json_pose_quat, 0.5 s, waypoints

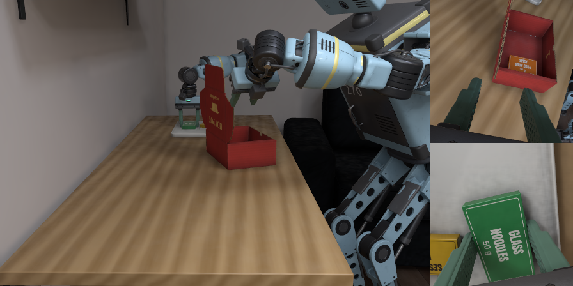R 597 -514 17, -1 -1 -100, 95 -32 -1, 56. L 640 225 225, -1 -77 -64, -100 0 1, 45. Base. Camera 1072 1325 404, -30 -92 -24, -95 31 -1
{"right": {"position": [0.597, -0.514, 0.017], "rotation": [0.001, 0.812, 0.584, -0.006], "gripper": 0.056}, "left": {"position": [0.640, 0.225, 0.225], "rotation": [0.303, 0.641, -0.641, 0.295], "gripper": 0.045}, "base": [0.000, 0.000, 0.000]}

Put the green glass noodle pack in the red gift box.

{"right": {"position": [0.596, -0.508, 0.058], "rotation": [0.001, 0.819, 0.573, -0.007], "gripper": 0.053}}
